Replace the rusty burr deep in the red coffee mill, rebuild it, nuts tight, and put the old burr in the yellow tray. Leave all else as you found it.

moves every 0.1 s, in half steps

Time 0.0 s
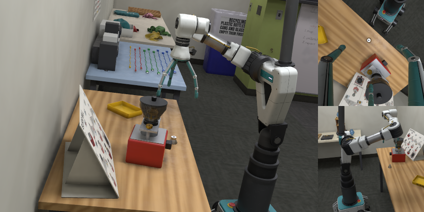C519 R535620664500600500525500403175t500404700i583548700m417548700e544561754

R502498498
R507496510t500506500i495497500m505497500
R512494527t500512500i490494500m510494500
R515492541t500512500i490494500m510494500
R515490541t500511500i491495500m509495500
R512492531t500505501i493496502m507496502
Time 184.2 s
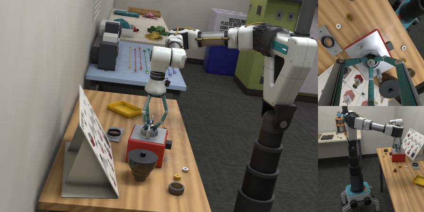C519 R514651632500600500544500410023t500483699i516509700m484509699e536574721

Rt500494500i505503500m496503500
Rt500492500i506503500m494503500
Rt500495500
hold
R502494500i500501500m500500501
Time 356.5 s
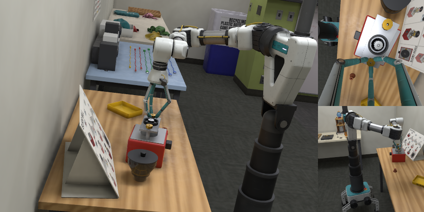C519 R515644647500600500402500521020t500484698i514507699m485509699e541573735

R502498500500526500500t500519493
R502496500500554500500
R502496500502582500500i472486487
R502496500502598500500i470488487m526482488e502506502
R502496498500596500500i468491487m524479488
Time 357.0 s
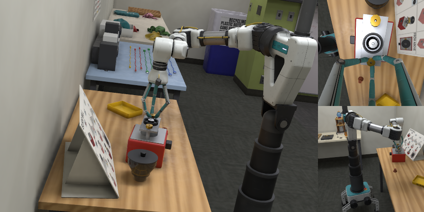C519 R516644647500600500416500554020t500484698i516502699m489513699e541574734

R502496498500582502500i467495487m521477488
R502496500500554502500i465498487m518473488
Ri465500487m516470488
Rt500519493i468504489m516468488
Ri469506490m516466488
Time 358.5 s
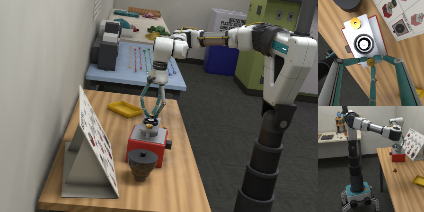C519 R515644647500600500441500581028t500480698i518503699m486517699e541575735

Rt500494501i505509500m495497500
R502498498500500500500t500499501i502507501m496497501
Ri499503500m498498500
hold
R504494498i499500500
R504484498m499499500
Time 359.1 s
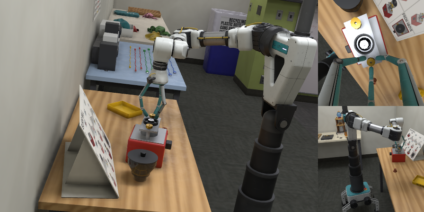C519 R515644647500600500441500581035t500476699i521512699m480513699e541575734

R502472498
R502466498
R502468498
hold
hold
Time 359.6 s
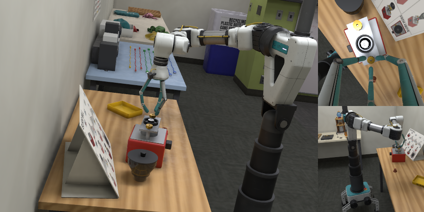C519 R515639647500600500441500581035t500476699i521512699m479512699e541573734

hold
hold
R500490476500498500500t500497500i502502500m498502500
R498482448500494500500t500491500i507505500m493504500
R495472404500488500500t500487500i512507500m488507500
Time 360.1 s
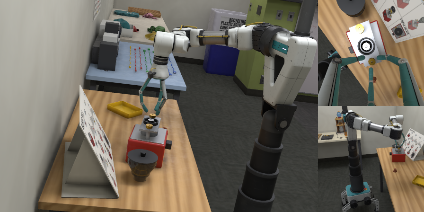C519 R515638643500600500440500580047t500470700i526515700m475515700e540573732

R493466368500482500500t500484500i514508500m486508500e456486383
R493464340500478500500t500484500i515508500m485509500e454482355
R492466326500476500500t500483500i515509500m485509500e461478340
R491476322500476500500t500483500i515509500m485509500
R491490322500476502500t500483500i515509500m485509500
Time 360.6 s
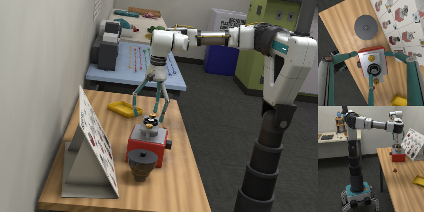C519 R513632612501600501429500570102t500442700i549529700m451529700e532569704

R492528336500476502500t500484500i515508500m485508500
R494564354498474502500t500484500i515508500m485508500
R496592388498478502500t500488500i511506500m489506500
R496600420498480502500e519542424
R498586450498486502500e515532453
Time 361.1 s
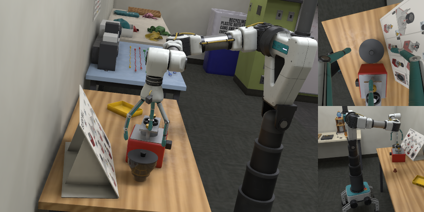C519 R512645587501600501419500558143t500422700i567539700m433539700e533574677

R500562470498490502500e510522473
R501536486e507516487
hold
hold
hold
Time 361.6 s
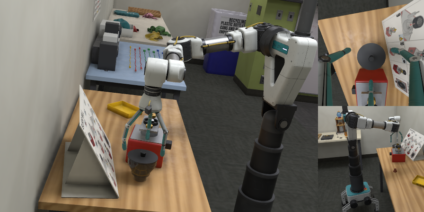C519 R512652585500600500417500556143t500422700i567539700m432539700e535577674

hold
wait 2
R502518498
R500540496
R500562496
R500570496
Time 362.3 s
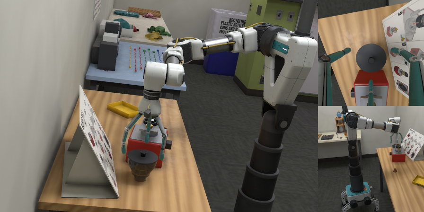C519 R511657585500600500417500556143t500422700i568539700m432539700e536579673

R502562498
R502548500
R502528500
hold
R504504498
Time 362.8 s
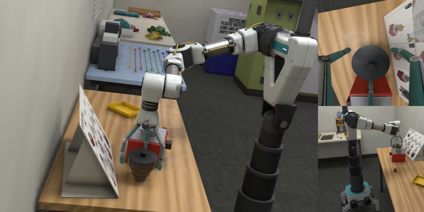C519 R511666584500600500417500556143t500422700i568539700m432539700e537584672

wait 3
Rt500502500i499499500m501499500
Rt500504500i497498500m503498500
Rt500504500
Rt500504500i496498500m503498500
Rt500504500i496498500m503498500
Rt500504500m504498500
Rt500504500i496498500m504498500
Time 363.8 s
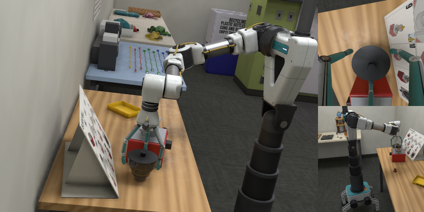C519 R511666584500600500417500556128t500430700i561535700m439535700e537584672

Rt500504500i496498500m504498500
Rt500504500i496498500m504498500
Rt500504500i496498500m504498500
Rt500504500i496498500m504498500
Rt500504500i496498500m504498500
Rt500504500i496498500m504498500
Rt500504500i496498500m504498500
Rt500505500i496498500m504498500
Rt500505500i496497500m499500500
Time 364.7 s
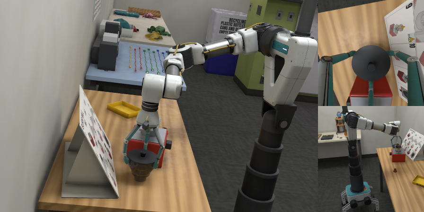C519 R511666584500600500417500556107t500441700i551530700m447531700e537584672

Rt500500499i496497500
Rt500504500i495497500m507496500
Rt500513499i484491499m518490499
Rt500522498i474485497m528484497
R502494500t500523498i472484496m529483497
R502474502i472483496
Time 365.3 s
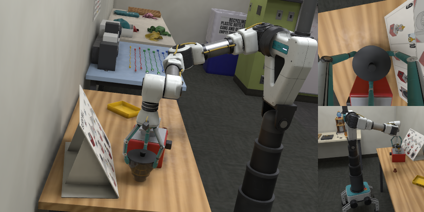C519 R511666584500600500417500556103t500444699i549529699m448531699e537584672

R503448508t500520499
R503410518e480456527
R504378532e475440540
R505354542e471426548
R507342548
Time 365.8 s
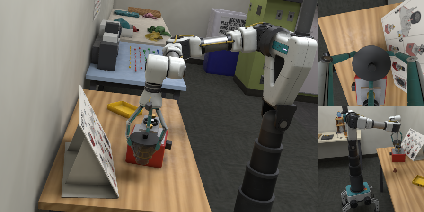C519 R511647589500600500417500556103t500444699i549529699m448530699e534576678

R508340554
R507342564
R508360586
R510386610e491432605
R513430633e499442632
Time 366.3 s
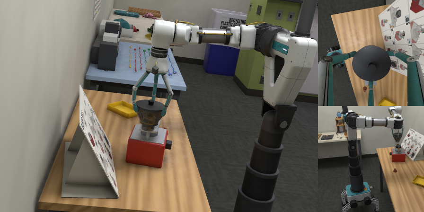C519 R512620605500600500417500556103t500444699i549529699m448530699e530563692

R514470645e508458642
R516502637
R512518617
R510518586
R508516558
